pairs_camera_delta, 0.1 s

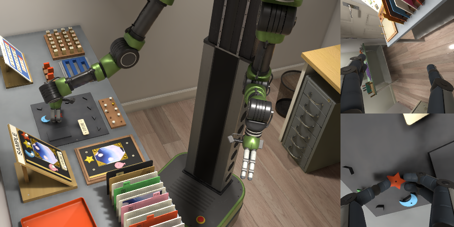R -510 13 2040, -8 68 73, 3 74 -68, 24, tips 0 -21 129, 12 20 130, -12 20 130. L 260 215 1559, -21 97 -11, 7 13 99, 126, tips 0 75 145, 12 -74 147, -12 -74 147. Base. Camera 1434, 8 -73 -68

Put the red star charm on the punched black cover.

R: position x=+0 y=+0 z=+1 rotation rx=+0.0 ry=-0.1 rz=+0.1 grip=+1 thumb thumb_x=+0 thumb_y=+0 thumb_z=+0 index index_x=+0 index_y=+0 index_z=+0 middle middle_x=+0 middle_y=+0 middle_z=+0 | L: position x=+0 y=+0 z=+0 | base forward=+0 left=+0 turn_left=+0.0
